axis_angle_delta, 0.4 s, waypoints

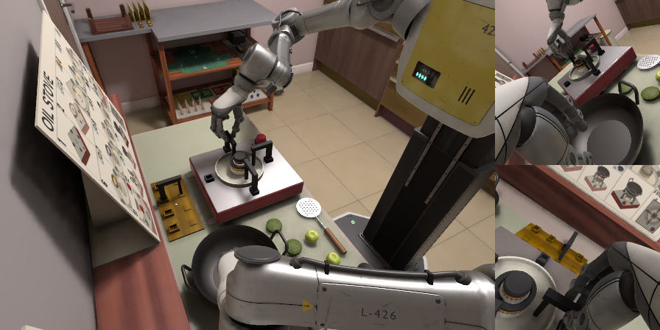R 534 -310 141, 1 7 -100, 100 0 1, 10, tips 16 36 134, 26 62 135, 7 62 135, -12 46 60. L 693 135 158, -6 -19 -98, 26 94 -20, 26, tips 15 -30 134, 26 -72 136, 7 -72 135, -11 -43 71. Base. Camera 799 350 699, -32 -64 -69, -90 44 1

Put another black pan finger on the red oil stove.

right position: 0.8 0.1 1.8; rotation: -0.05 0.01 1.00 3.5; gripper: 2.0; thumb: -0.1 -0.5 0.0; index: 0.0 0.7 0.0; middle: 0.0 0.7 0.0; ring: 0.0 -0.1 0.3
left position: 0.0 0.0 0.0; gripper: 2.6; thumb: 0.0 0.0 0.0; index: 0.0 -0.1 0.0; ring: 0.0 -0.1 0.0
base: 0.0 0.0 0.0
